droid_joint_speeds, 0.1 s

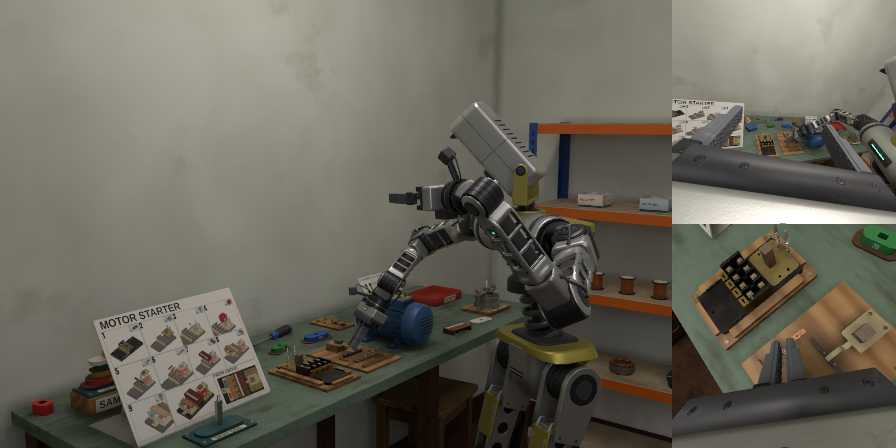R joints 9 72 -41 123 -152 53 56, 403 -314 64, 56 1 -83, 4 -100 1, 8. L joints 66 48 -13 83 -50 85 -35, 463 237 559, 16 -99 -7, -99 -16 3, 110. Torso joints 466. Base. Camera 1120 1603 717, -32 -94 -14, -94 33 0

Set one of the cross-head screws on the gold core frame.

[0.78, -0.45, -0.10, -0.71, 0.94, 0.06, -1.35, 0.95, -0.01, 0.01, 0.01, 0.01, 0.01, 0.00, 0.01, 0.00, 0.000, 0.000, 0.000, 0.00]
